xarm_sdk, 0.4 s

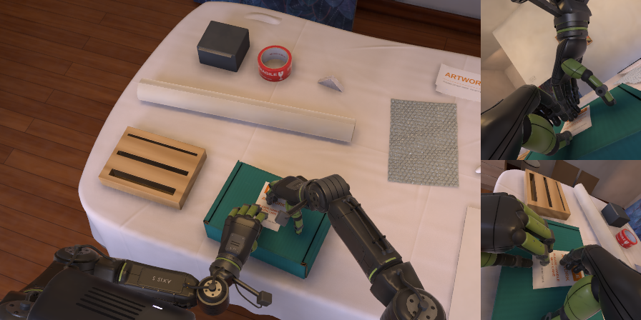R 539 -49 100, -13 3 -99, 55 83 -4, 85, tips 15 -3 124, 21 97 126, 4 96 125, -13 97 122, -27 98 106. L 499 -5 107, 73 -4 -68, -68 0 -73, 14, tips 15 -32 125, 21 -61 126, 4 -61 125, -12 -62 122, -27 -64 109. Base. Camera -57 -259 1353, 47 24 -85, 36 -93 -7
right.set_servo_cartesian([539.2, -49.1, 100.2, -177.4, -7.0, 146.1])
right.set_gripper_position(752)
right.move_thumb(15.0, -3.4, 124.3)
right.move_index(20.7, 96.7, 125.7)
right.move_middle(4.1, 96.3, 125.2)
right.move_ring(-12.8, 97.2, 122.0)
right.move_little(-27.3, 97.8, 105.7)
left.set_servo_cartesian([498.8, -4.8, 106.9, -132.7, -1.8, -91.6])
left.set_gripper_position(124)
left.move_thumb(14.5, -31.9, 124.7)
left.move_index(21.3, -60.8, 125.6)
left.move_middle(3.9, -61.0, 125.0)
left.move_ring(-12.1, -61.6, 122.0)
left.move_little(-27.3, -63.5, 109.2)
base.move(0.0, 0.0, 0.0)

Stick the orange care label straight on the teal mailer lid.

right.set_servo_cartesian([538.7, -50.7, 94.2, -176.2, -7.2, 145.8])
right.set_gripper_position(774)
right.move_thumb(15.1, -3.3, 124.0)
right.move_index(20.7, 96.4, 125.7)
right.move_middle(2.5, 101.5, 126.0)
right.move_ring(-12.8, 97.0, 122.1)
right.move_little(-27.3, 98.1, 106.1)
left.set_servo_cartesian([481.0, 3.0, 116.9, -132.7, -1.8, -91.6])
left.set_gripper_position(514)
left.move_thumb(14.6, -4.4, 124.8)
left.move_index(21.3, -86.8, 125.6)
left.move_middle(3.9, -84.2, 126.1)
left.move_ring(-12.1, -88.7, 122.0)
left.move_little(-30.4, -90.7, 109.2)
